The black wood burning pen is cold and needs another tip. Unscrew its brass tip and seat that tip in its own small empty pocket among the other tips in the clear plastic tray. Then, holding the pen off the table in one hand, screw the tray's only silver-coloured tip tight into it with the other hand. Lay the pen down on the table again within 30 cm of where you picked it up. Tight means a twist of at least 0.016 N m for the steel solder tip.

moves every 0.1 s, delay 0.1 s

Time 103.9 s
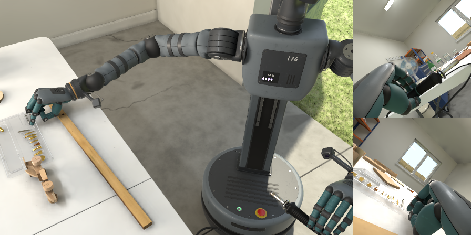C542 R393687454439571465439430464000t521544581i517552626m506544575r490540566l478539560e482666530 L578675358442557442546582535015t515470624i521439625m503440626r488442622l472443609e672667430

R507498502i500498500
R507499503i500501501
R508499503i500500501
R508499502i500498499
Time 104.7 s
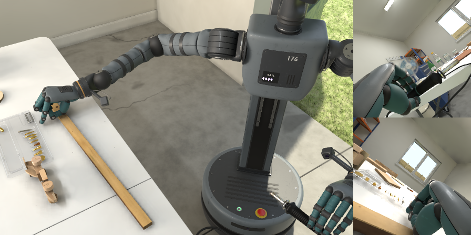C542 R399687456439571465439430464000t521543581i518545624m506544575r490540566l478539560e485667534 L578675358442557442546582535015t515470624i521439625m503440626r488442622l472443609e672667430

R504495502 Lt499480493
R502491501
R501483500
R501476500
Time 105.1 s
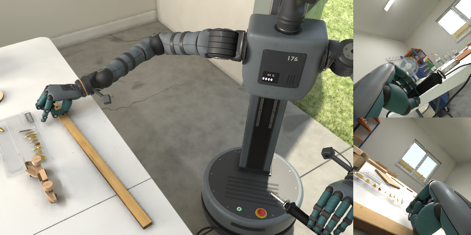C542 R400685456439571465439430464000t521544581i518547624m506544575r490540566l478539560e486666535 L578675358442557442546582535015t514470624i521439625m503440626r487442622l472443609e672667430

R501473500
R501474500
R501484501
hold
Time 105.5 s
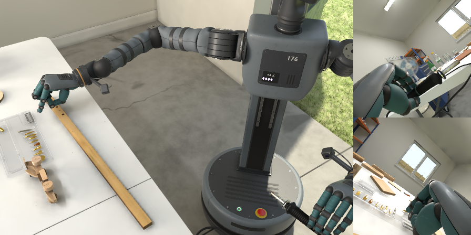C542 R400674456439571465439430464000t521544581i518547624m506544575r490540566l478539560e484659536 L578675358442557442546582535016t514470624i521439625m503440626r487442622l472443609e672667430

hold
hold
hold
R493509498
R484518496
